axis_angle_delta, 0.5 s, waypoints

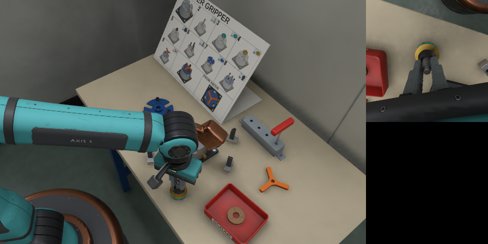R 489 -146 62, 0 -1 -100, -63 77 -1, 15. Camera 324 -507 840, 27 55 -79, 90 -44 0

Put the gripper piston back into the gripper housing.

position: 0.3 0.3 3.1; gripper: 0.0
